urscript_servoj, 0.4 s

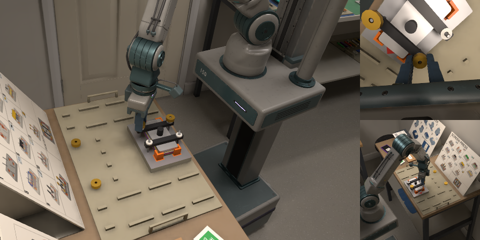R joints 14 35 30 117 -30 35 -97, 497 77 80, -1 0 -100, 73 68 0, 23. Torso joints 549. Base. Camera 878 690 746, -49 -57 -66, -83 54 14
servoj([0.2477, 0.6142, 0.5210, 2.0465, -0.5161, 0.6162, -1.6970])
rq_move(201)
set_torso([0.549])
set_base([0.000, 0.000, 0.0000])

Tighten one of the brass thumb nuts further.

servoj([0.0560, 0.5714, 0.2892, 2.0483, -0.2996, 0.5688, -0.9719])
rq_move(254)
set_base([0.000, 0.000, 0.0002])
